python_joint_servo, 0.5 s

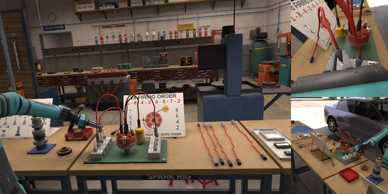R joints -11 -15 129 -70 59 -78, 574 -81 149, 51 -72 -48, -82 -58 0, 18. Base. Camera -482 -851 598, 90 38 -22, 37 -92 -7
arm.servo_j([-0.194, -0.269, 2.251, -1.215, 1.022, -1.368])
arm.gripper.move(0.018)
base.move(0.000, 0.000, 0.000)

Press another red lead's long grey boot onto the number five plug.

arm.servo_j([-0.199, -0.252, 2.289, -1.258, 1.011, -1.300])
arm.gripper.move(0.000)
